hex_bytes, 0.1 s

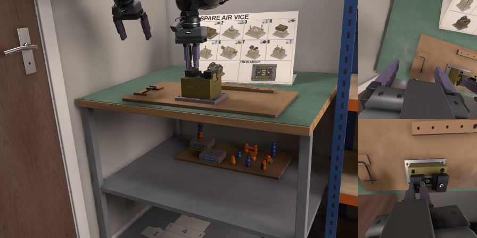R 33 213 1189, 0 100 0, 93 0 -38, 16. L -165 119 1325, 16 93 34, 91 0 -41, 94. Base. Camera 341, -2 32 95, 100 6 0

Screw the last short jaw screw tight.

7FB8028007FB80A558D6F800800800800800800000800800800
